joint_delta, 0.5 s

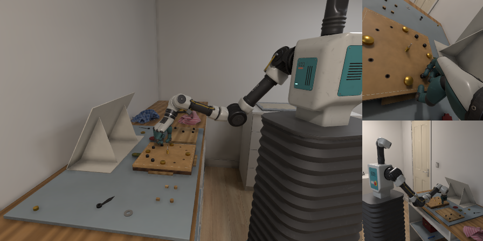R joints 26 21 86 45 -80 -39, 547 -297 42, 4 1 -100, 77 64 3, 13, tips 17 27 107, 18 66 103, 7 43 74, -10 40 66, -21 39 59. Torso joints 391. Base. Camera 635 620 434, -18 -94 -28, -98 19 0

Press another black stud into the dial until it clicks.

R497498488493495496502t500500500i498503511m500500499r500500500l500500500 B500500500
